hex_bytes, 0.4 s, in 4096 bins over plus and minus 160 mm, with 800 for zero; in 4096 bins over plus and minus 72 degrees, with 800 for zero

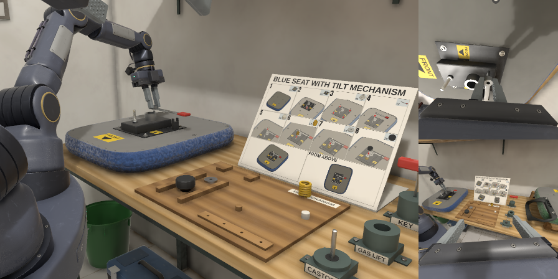R -61 -25 376, 43 41 80, 89 -5 -45, 110. L -197 251 1325, 22 95 -22, 69 0 73, 19. Base. Camera 391, 0 28 96, 100 0 0

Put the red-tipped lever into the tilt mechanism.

8008008008008008000008367FF8B480580580EFF5800800800
